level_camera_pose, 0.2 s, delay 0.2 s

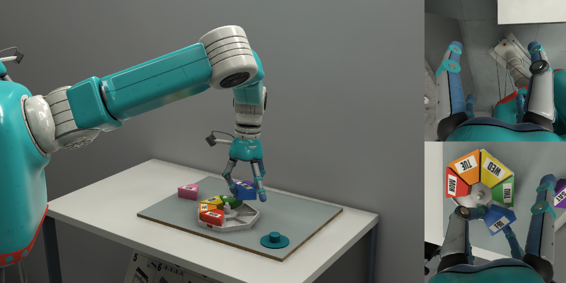R 59 544 1313, -9 99 -5, 88 10 47, 38, tips 0 -25 123, 87 0 116, 0 26 124, -86 0 117. L -530 340 1357, 0 100 0, 100 0 10, 126, tips 0 73 123, 73 0 123, 0 -73 123, -73 0 123. Base. Camera 621, -1 31 95, 100 3 0
R515636578491599495588510547038t500500500i500500500m500500500r500500500 L367585589500600500600500510126t500500500i500500500m500500500r500500500 B500500500

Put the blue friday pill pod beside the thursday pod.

R515637578492600495588509547023t500506498i499500500m500488495
